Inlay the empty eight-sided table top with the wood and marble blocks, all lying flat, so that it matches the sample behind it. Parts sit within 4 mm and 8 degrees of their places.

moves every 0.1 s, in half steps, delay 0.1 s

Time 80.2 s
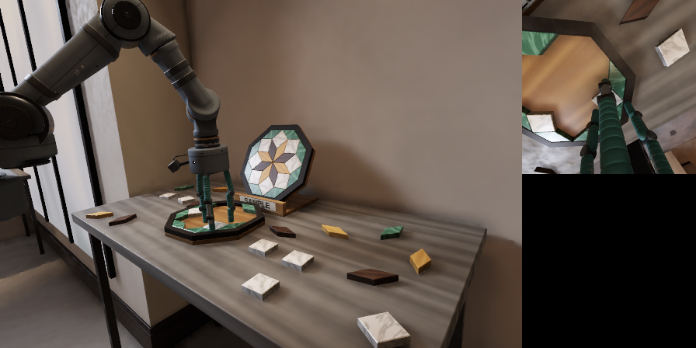C512 R466573434501600500580500440066e433453416

R512474488
R527472474
R545478460498502501500
R559484447499504503500
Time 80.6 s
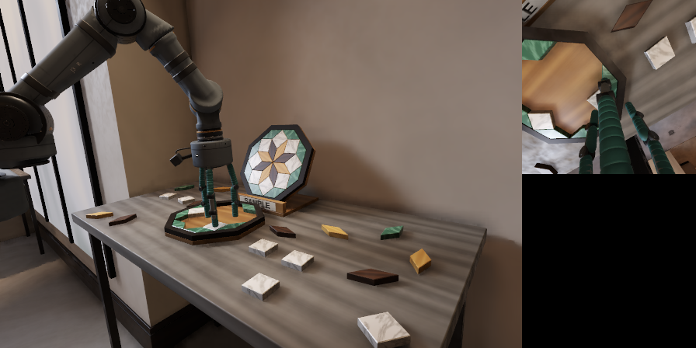C512 R472567429501600500580499440071e434451412

R565492442501504502500
R566498439500504500500
R567500441499504498500
R562506445499504498500
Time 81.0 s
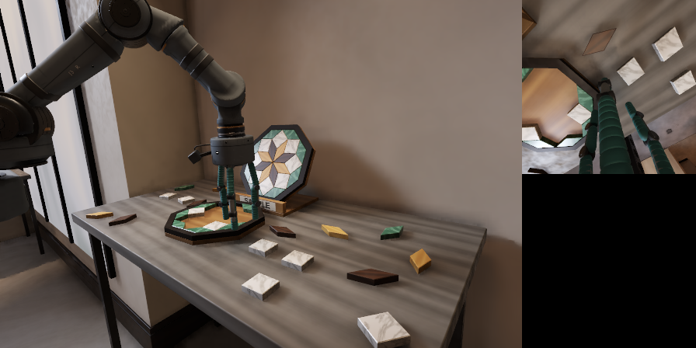C512 R486566416499600500578501438071e441457403

R558510450499504498500
R545516460499504498500
R531520472
R517518485499502498500
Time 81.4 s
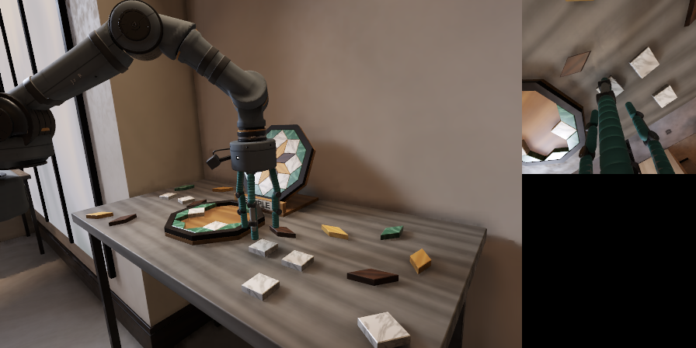C512 R496570407499600500577501436071e447464399

R506512495
R502506499
hold
hold
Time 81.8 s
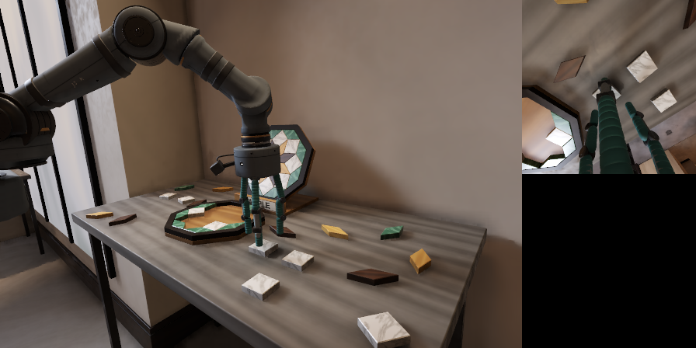C512 R497571407500600500576500435071e448466398

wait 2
R503512501
R504524503
R504528503502502499500
R503524501
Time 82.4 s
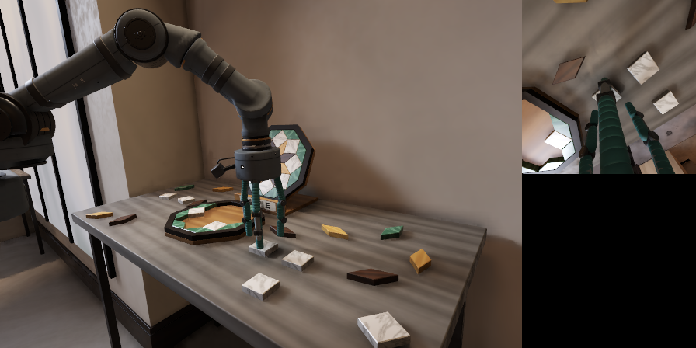C512 R497575407500600500576500435071e449468399

R499512498500500500500
hold
hold
R501502502500500500484
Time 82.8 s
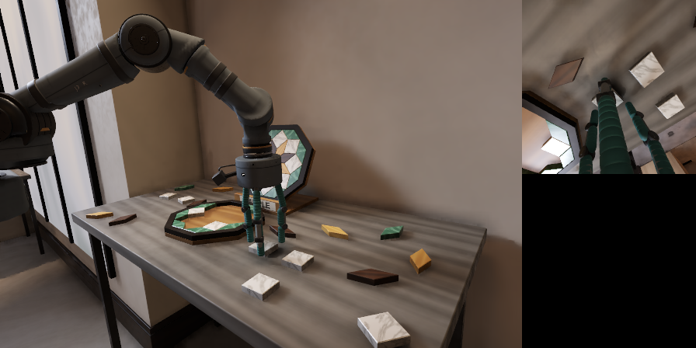C512 R497577407500600500576500435071e450469399

hold
R500502500
hold
hold
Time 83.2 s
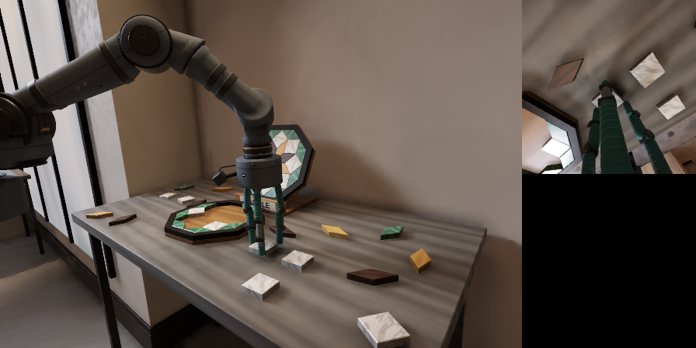C512 R498577407500600500576500435058e450469399

hold
R500500500500500500496
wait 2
R496484502500502500500
R488468508500506500500
R469458519500514500500
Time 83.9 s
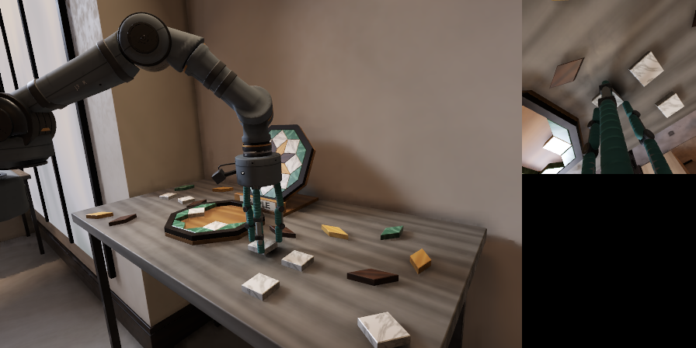C512 R497574408500600500574500433058e448466399

R449460533501524502500
R431468546501528502500
R419478553501528502500
R415486554499530503500
